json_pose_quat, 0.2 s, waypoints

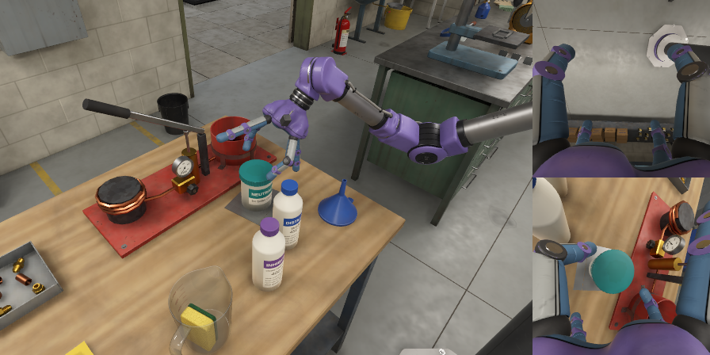R 753 -378 160, 56 25 -79, 41 -91 0, 120, tips 0 -70 179, 146 0 158, 0 70 179, -146 0 158. L 444 406 299, 0 0 -100, 0 -100 0, 195, tips 0 110 179, 110 0 179, 0 -110 179, -110 0 179. Camera 799 361 747, -7 -75 -66, -100 7 3
{"right": {"position": [0.753, -0.378, 0.160], "rotation": [0.068, -0.925, -0.197, -0.317], "gripper": 0.120, "thumb": [0.000, -0.070, 0.179], "index": [0.146, 0.000, 0.158], "middle": [0.000, 0.070, 0.179], "ring": [-0.146, 0.000, 0.158]}, "left": {"position": [0.444, 0.406, 0.299], "rotation": [0.000, -1.000, 0.000, -0.001], "gripper": 0.195, "thumb": [0.000, 0.110, 0.179], "index": [0.110, 0.000, 0.179], "middle": [0.000, -0.110, 0.179], "ring": [-0.110, 0.000, 0.179]}}

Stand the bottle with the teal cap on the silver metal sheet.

{"right": {"position": [0.745, -0.382, 0.206], "rotation": [0.069, -0.925, -0.198, -0.316], "gripper": 0.121, "middle": [0.000, 0.071, 0.179]}}
